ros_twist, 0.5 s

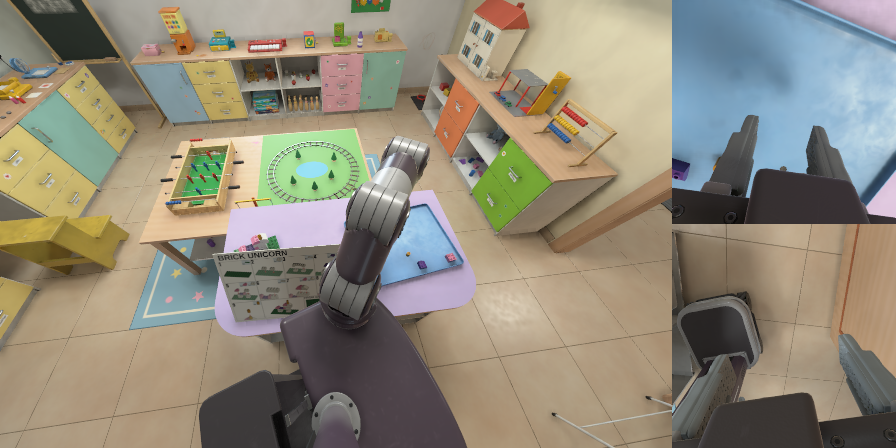R 323 -432 1031, 0 0 -100, 0 -100 0, 94. L 333 403 871, -2 0 -100, 1 100 0, 45. Base. Head 65 56. Camera -28 65 1676, 24 51 -83, 91 -42 0

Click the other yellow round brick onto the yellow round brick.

right_twist: {linear: {x: 0.000, y: -0.001, z: 0.000}, angular: {x: 0.00, y: 0.00, z: 0.00}}
right_gripper: {position: 0.094}
left_twist: {linear: {x: 0.179, y: -0.122, z: -0.044}, angular: {x: 0.00, y: 0.00, z: 0.00}}
left_gripper: {position: 0.045}
cmd_vel: {linear: {x: 0.000, y: 0.000}, angular: {z: 0.000}}
head: {pan: 0.00, tilt: 0.00}
